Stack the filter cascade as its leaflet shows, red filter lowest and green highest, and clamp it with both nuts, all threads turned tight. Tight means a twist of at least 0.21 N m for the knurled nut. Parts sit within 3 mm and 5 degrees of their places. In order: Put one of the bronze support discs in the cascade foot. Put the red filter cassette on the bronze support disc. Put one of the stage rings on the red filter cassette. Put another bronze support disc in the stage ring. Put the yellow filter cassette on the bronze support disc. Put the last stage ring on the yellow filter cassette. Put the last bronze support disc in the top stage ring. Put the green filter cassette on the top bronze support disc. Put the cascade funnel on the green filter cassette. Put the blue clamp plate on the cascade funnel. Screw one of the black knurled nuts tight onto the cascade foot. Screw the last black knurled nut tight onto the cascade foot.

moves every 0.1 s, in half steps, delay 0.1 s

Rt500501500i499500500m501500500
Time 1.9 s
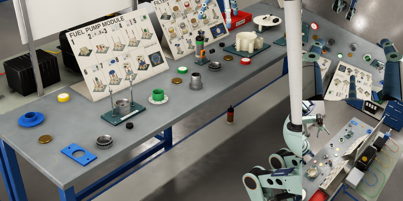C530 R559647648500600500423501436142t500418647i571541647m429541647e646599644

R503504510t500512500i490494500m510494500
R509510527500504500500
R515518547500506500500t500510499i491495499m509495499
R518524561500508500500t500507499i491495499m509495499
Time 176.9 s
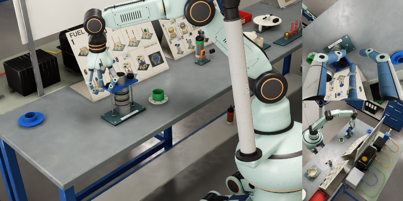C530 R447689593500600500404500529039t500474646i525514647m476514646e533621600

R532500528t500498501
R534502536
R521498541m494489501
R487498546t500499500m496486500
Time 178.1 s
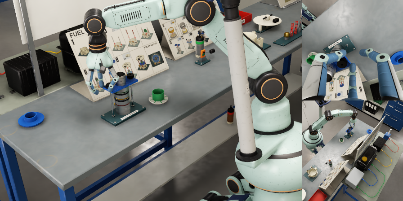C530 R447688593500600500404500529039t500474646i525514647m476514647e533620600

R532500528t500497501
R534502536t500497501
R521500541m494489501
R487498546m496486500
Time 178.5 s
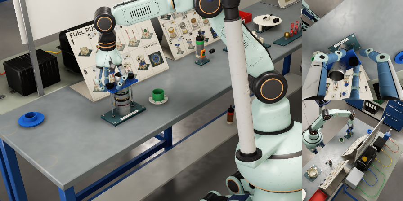C530 R453688597499600500404499529043t500473647i525514647m479525647e541615602

R459500532m499494500
R459502500m501500500
R464500477
R458500471
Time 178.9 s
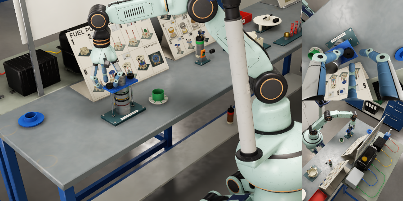C530 R448688602500600500404501529045t500465648i525514647m475513647e536619604

R474504462t500511498
R517504449t500514497
R546500460
R545496498t500500499
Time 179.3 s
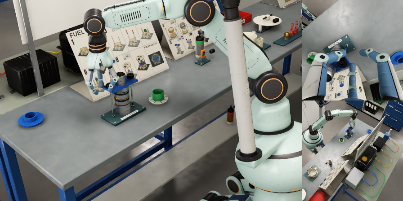C530 R447688593500600500404500529039t500474646i525514647m476514647e533621600

R532500528t500498501
R535502538
R522498543m492490501
R490498552t500499500m488485501
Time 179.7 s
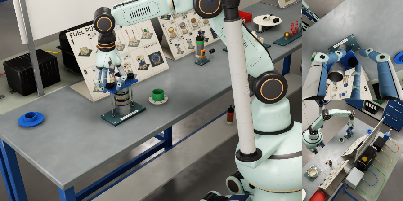C530 R453688597499600500404499528043t500473647i525514647m485528646e541615602

R462500535m493489500
R459502500m499499500
R464500477m501502500
R457500469t500506499m502502500
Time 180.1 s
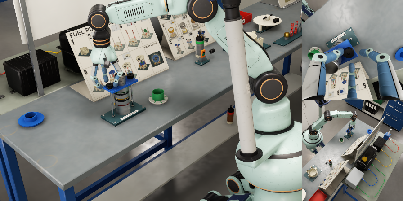C530 R448688602500600500404501529046t500465648i525514647m474512647e536619604

R458502475t500511498
Rt500517496
Rt500515496
R501498502t500504499
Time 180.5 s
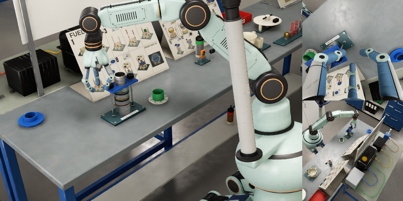C530 R442688598500600500404500529039t500474646i525514647m476514647e529624601

Rt500498500
Rt500496501
R504500495
R527500471t500498501
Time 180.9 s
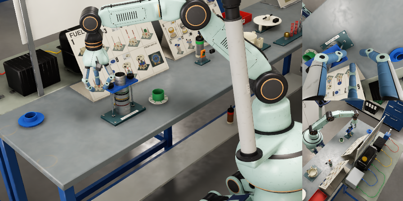C530 R442688598500600500404500529039t500474646i525514647m476514647e530624601

R550500451
R549500477
R533500518
R525500536m498497500
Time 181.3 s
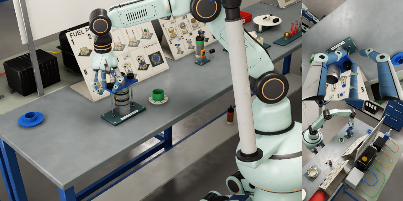C530 R450688592499600500404499529040t500472647i525514647m481519646e537617600

R525500536499498498500m491493502
R515500531501488497500m483491504
R502504524501478497500m476488506
R496510518501472497500m472488507
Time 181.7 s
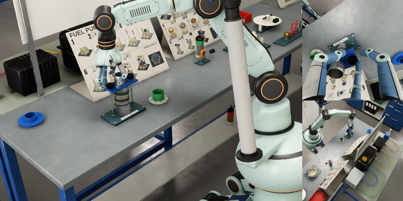C530 R453687598499600500402499521037t500472647i525514647m495522641e541615602

R494510517501470497500m469490507
R497510515501468497500m466491508
R501510511501472497500m468493506
R499502503500482500500m499501501
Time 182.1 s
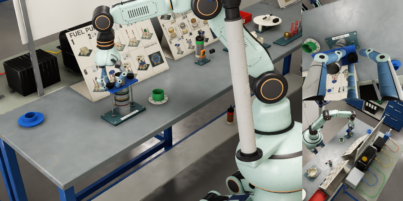C530 R452689600500600500400500498046t500472647i525514647m466510648e539616603

Rm511503499
Rm514503498
hold
Rt500507500i494497500m508498499
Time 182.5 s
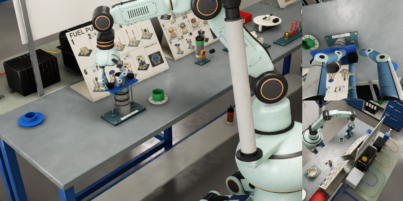C530 R451689600500600500400500492042t500472647i525514647m473514647e539616603

Rt500513500i489494500m512495500
Rt500512500i489494500m511494500
Rt500506500i495497500m505497500
Rt500503499i498498499m502499499
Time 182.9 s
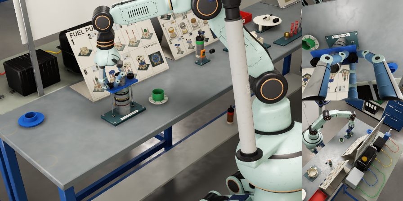C530 R452689600500600500400500493023t500481648i517510648m483510648e539616603

Rt500510495i489493494m511494494
R500500500500504500500t500517492i481489489m519489489
R500500500500528500500t500517491i480488488m520489488
R499500498500552500500t500517491
R499498498500560500500i479489487m518488489
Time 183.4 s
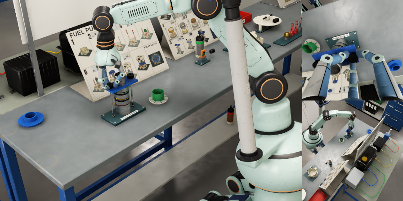C530 R452689600500600500400500507021t500482647i517508647m485510646e539616603

R499498498500564500500t500518491i476490486m517486489
R497498499500566500500t500519490i474491485m517483488
R497498499500562500500t500519490i473494486m517480487
R498498501500538500500t500520490i473497486m516478487
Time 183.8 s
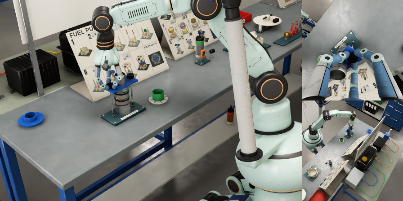C530 R452689600500600500414500552020t500483647i518503646m488514646e539616603

Ri472498486
Rt500519490i472499486m515476486
hold
Rt500515493i479496490m514483490
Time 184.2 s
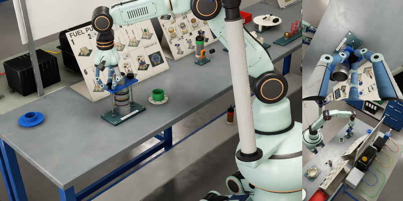C530 R452689600501600500420500561020t500483647i518503646m488514646e539617603

Rt500505498i492500498m504494498
Rt500499500i501500500m499501500
Rt500497500i502502500m497501500
Rt500496500i504503500m495502500
Rt500494499i504507500m492501500
Ri503508500m493499500
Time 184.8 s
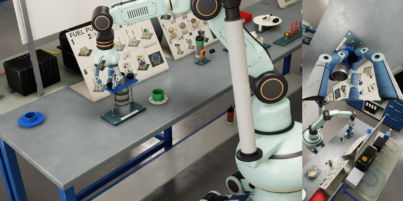C530 R451689600500600500421500561027t500479647i521504646m485515646e539617603

Ri500506500m496498500
R502500499500494500500m498498500
R502500499500460500500
R500500500500424500500i500501500m499499500
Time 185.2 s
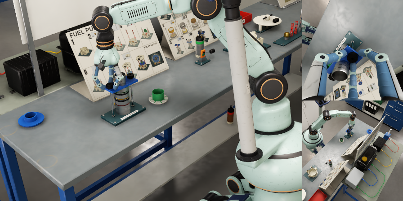C530 R452689600500600500420500559035t500474646i523512646m479514646e539617603

R500500500500406500500
R500500500500410500500
R500500500500446500500
hold
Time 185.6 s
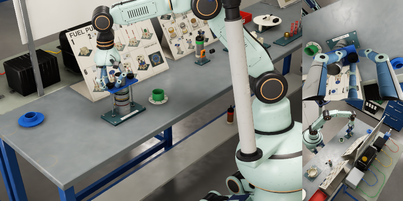C530 R452689600500600500400500509036t500474646i522512646m478513646e539616603

R500500500500498500500
hold
Rt500505500i495498500m504497500
Rt500511500i490495500m509494500
Rt500503500i497499499m503498499
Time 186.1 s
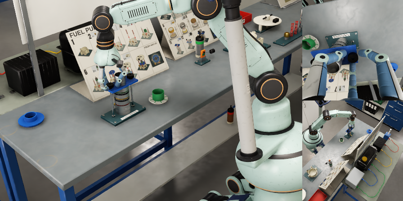C530 R452689600500600500400500493035t500474646i522512646m478513646e539616603

Rt500510496i486492493m514492493
Rt500518490i475486484m525486484
Rt500525486i469482477m531482477
R500498500500504500500
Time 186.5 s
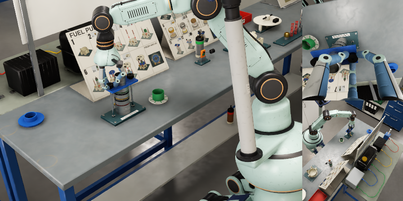C530 R452689600500600500400500493022t500481646i517510646m483510646e539616603

R500498500500526500500t500523486
R500498500500550500500t500521488i473484481m526483481
R500498500500558500500t500522487i471484479m526482480
R501498497500552500500t500523486i468486477m526480479
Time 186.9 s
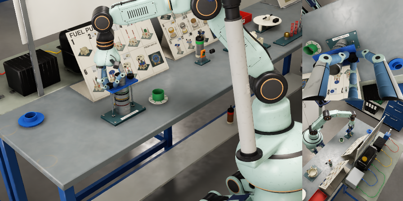C530 R451689600500600500400500506020t500482645i517508645m486511645e539617603

R500498496500544500500i466488477m524480480
R498498497498536501500i465489477
R497498495498528501500i464490477m522478480
R497498495501522502500
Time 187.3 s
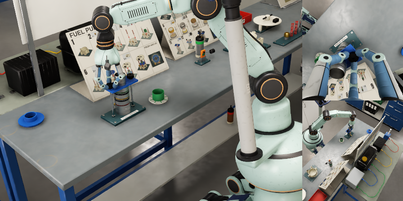C530 R452689601501600500409501541020t500482645i520505646m488511645e539617603

R497498495501518502500
R497498495500514500500i464491477m521477481
R497498495500512500500
R497498495500510500500t501523487i463492477m521476481
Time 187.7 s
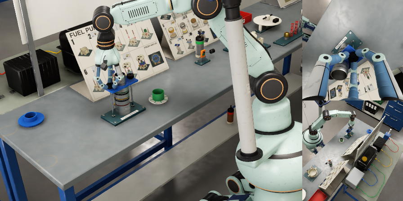C530 R452689601500600500416500554020t500482645i520505646m488511645e539616603

R497498495500508500500
R495498496500506500500
R495498496500506500500t501523486i463493476m521476480
hold
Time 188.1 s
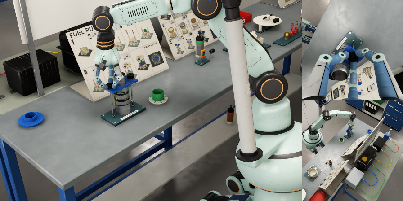C530 R452689601501600500419500559020t500482645i519506646m488510645e539616603

R498498497499504503500
hold
R496498497500504500500t501523486i462493476m521476480
Rt501523486
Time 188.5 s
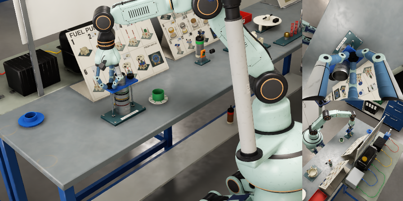C530 R452689601500600500420500560020t500483645i519506646m487509645e539616603

Rt501523487i462494476
Rt501523487m522478481
Rt501517491i470491482m517483487
R496498497t500506497i489498496m506494496
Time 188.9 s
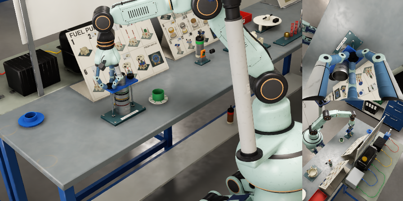C530 R452689601500600500420500560020t500483645i518507646m486507645e539616603

Rt500499500i501500500m499501500
Rt500497500i502502500m498502500
Rt500496500i503503500m496502500
Rt500492500i505506500m491505500
Rt500491501i504506501m491506501
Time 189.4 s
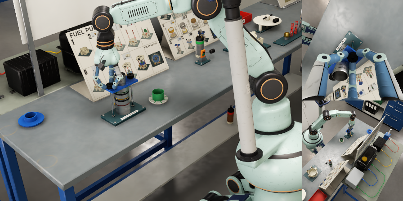C530 R452689600500600500421500561027t500478646i521508646m482510645e539616603

Rt500495501m494504501
R500496500
R500480500
R502460499
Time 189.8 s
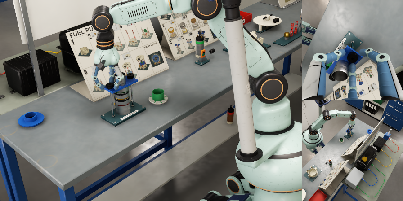C530 R451688600500600500421500561042t500471646i525513647m475514646e539616603

R502440499500496500500i500501500
R502432499500490500500
R504438495500480500500
R510448490500470500500
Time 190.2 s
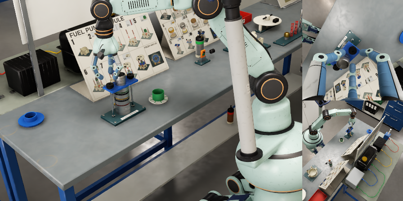C530 R452676600500600500419500558042t500471647i525514647m475514646e540616603

R516462484500466500500
R522474478502466499500
R525484475502466499500
R524494473499466498500
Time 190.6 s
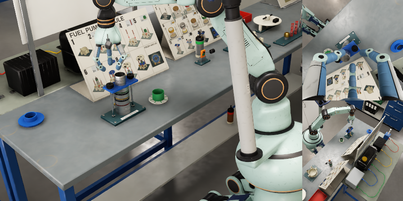C530 R455667597500600500407499537042t500471647i525514647m475514646e542614601

R526498474499466498500
R526500474500466500500
R527498471500466500500
R527500471500466500500
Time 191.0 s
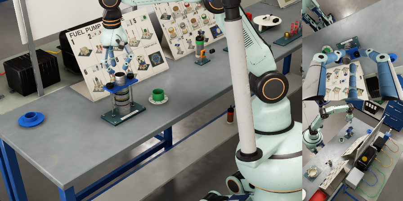C530 R461666591500600500401500512042t500471647i525514647m475514646e548610600

R529500470500468500500
R525500475499474498500
R513500486499486498500
hold
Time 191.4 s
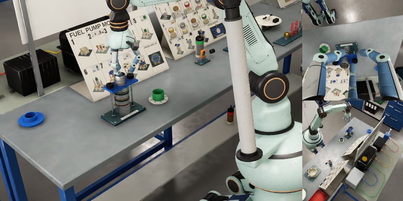C530 R466666584500600500401500488042t500471647i525514647m475514646e553607600

hold
hold
hold
hold
